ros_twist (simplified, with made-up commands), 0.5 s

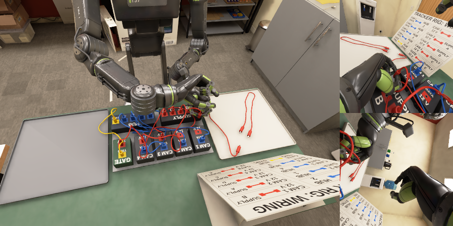R 568 141 242, 44 85 -31, -83 51 22, 13, tips 15 27 124, 15 67 125, 6 43 74, -10 41 66, -22 39 59. L 525 149 67, 80 -20 -56, -27 -96 -4, 2, tips 18 -33 107, 19 -55 110, 6 -45 63, -10 -43 56, -22 -42 50. Base. Camera 849 -76 625, -54 15 -82, 20 98 5

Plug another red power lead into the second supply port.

right_twist: {linear: {x: 0.000, y: 0.001, z: 0.000}, angular: {x: 0.00, y: 0.00, z: 0.00}}
right_gripper: {position: 0.013}
right_thumb: {thumb_x: 0.000, thumb_y: 0.000, thumb_z: 0.000}
right_index: {index_x: 0.000, index_y: 0.000, index_z: 0.000}
right_middle: {middle_x: 0.000, middle_y: 0.000, middle_z: 0.000}
right_ring: {ring_x: 0.000, ring_y: 0.000, ring_z: 0.000}
right_little: {little_x: 0.000, little_y: 0.000, little_z: 0.000}
left_twist: {linear: {x: -0.009, y: 0.004, z: -0.005}, angular: {x: 0.02, y: 0.04, z: 0.00}}
left_gripper: {position: 0.000}
left_thumb: {thumb_x: 0.000, thumb_y: 0.000, thumb_z: 0.000}
left_index: {index_x: 0.000, index_y: 0.000, index_z: 0.000}
left_middle: {middle_x: 0.000, middle_y: 0.000, middle_z: 0.000}
left_ring: {ring_x: 0.000, ring_y: 0.000, ring_z: 0.000}
left_little: {little_x: 0.000, little_y: 0.000, little_z: 0.000}
cmd_vel: {linear: {x: 0.000, y: 0.000}, angular: {z: 0.000}}
